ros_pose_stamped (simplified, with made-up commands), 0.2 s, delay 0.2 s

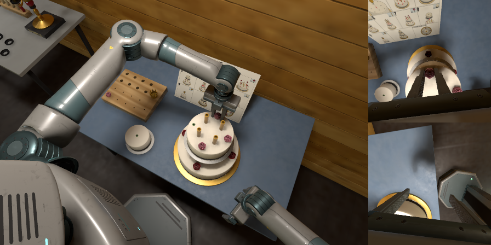R 424 -240 152, 0 15 -99, -100 1 0, 128. L 630 46 287, 1 0 -100, 26 -97 0, 30. Base. Camera 231 -172 1116, 30 33 -90, 69 -72 -3
right_pose: {position: {x: 0.4244, y: -0.2402, z: 0.1516}, orientation: {x: -0.703, y: 0.707, z: 0.051, w: 0.053}}
right_gripper: {position: 0.1280}
left_pose: {position: {x: 0.6303, y: 0.0460, z: 0.2874}, orientation: {x: -0.991, y: -0.131, z: -0.003, w: 0.001}}
left_gripper: {position: 0.0300}
base: {forward: 0.0000, left: 0.0000, turn_left: 0.000}

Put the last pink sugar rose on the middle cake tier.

right_pose: {position: {x: 0.4247, y: -0.2403, z: 0.1514}, orientation: {x: -0.703, y: 0.707, z: 0.050, w: 0.052}}
left_pose: {position: {x: 0.6305, y: 0.0456, z: 0.2877}, orientation: {x: -0.991, y: -0.131, z: -0.003, w: 0.001}}
left_gripper: {position: 0.0430}
base: {forward: 0.0000, left: -0.0001, turn_left: 0.000}
